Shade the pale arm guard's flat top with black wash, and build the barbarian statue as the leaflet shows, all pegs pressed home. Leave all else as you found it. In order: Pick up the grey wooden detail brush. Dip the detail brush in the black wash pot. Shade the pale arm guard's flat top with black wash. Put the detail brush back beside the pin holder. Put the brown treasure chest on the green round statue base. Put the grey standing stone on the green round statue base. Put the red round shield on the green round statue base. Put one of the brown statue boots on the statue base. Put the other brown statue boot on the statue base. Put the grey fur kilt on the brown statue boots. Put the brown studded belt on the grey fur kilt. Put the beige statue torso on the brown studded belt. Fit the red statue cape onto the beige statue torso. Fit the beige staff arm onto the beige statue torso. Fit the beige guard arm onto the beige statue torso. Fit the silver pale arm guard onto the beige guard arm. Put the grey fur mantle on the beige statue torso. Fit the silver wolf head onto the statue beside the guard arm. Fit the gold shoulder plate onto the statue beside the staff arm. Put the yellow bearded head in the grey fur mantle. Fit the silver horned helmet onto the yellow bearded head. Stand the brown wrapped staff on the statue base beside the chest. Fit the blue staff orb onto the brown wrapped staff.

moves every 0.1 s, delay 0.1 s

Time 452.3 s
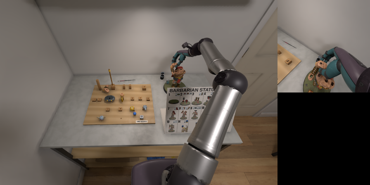C549 R564634434467594492479501598021t514527624i524564625m506562626r490543556l478541551e577578324

hold
Rt505525492
hold
hold
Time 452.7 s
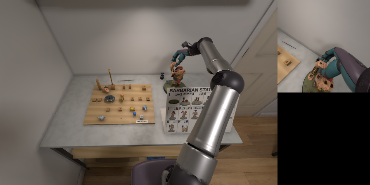C548 R561632440467594492477501597021t515526624i524564625m506562626r490543556l478541551e575577330

R500499498499501500500
R500499496497503501500
R501500493493506501500
R501500490489508502500
